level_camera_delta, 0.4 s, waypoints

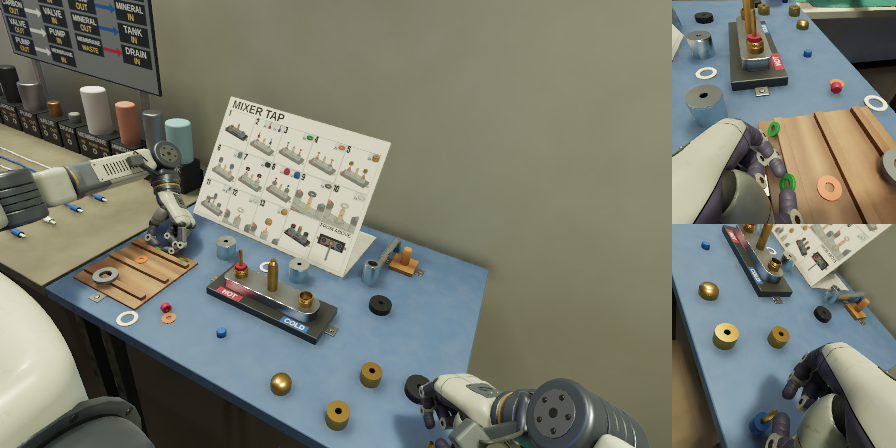R 195 502 283, -13 99 -3, -25 0 97, 6, tips 18 32 106, 18 62 108, 6 43 74, -10 41 66, -22 39 59. L -333 568 707, -29 80 -53, -92 -10 37, 6, tips 18 -32 107, 18 -60 108, 6 -45 63, -10 -43 56, -22 -42 51. Base. Camera 576, 7 53 84, 99 -12 0

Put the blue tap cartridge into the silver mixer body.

R501543501498500500499m500500500r500500500l500500500 L500501500500500500494t500495498i501508496m500500500r500500501l500500500 B500500500
